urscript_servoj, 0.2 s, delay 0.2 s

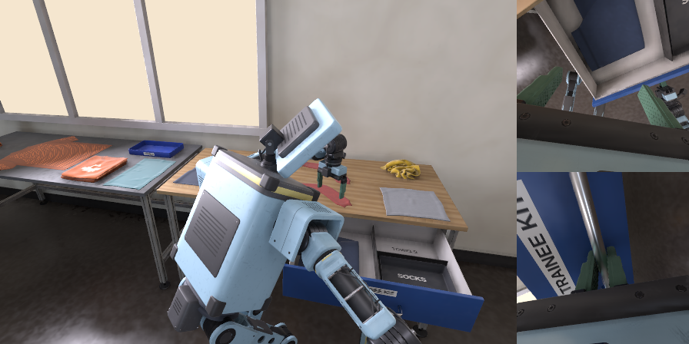R joints 6 75 -38 110 53 25 80, 349 -326 42, 71 58 -39, -30 -25 -92, 14. L joints 123 6 -68 95 -85 112 -89, 432 -27 403, -1 0 -100, 0 -100 0, 110. Torso joints 356. Base. Camera -440 -750 1031, 51 74 -44, 81 -58 -3
servoj([0.1099, 1.3129, -0.6684, 1.9220, 0.9297, 0.4356, 1.4019]) # right
rq_move(223) # right
servoj([2.1512, 0.1008, -1.1892, 1.6588, -1.4815, 1.9525, -1.5559]) # left
rq_move(0) # left
set_torso([0.356])
set_base([0.000, 0.000, 0.0000])

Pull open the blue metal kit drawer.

servoj([0.0415, 1.3653, -0.6698, 1.9221, 0.9498, 0.5198, 1.3908]) # right
rq_move(254) # right
servoj([2.1512, 0.1024, -1.1885, 1.6634, -1.4805, 1.9527, -1.5527]) # left
set_base([0.000, 0.000, 0.0001])
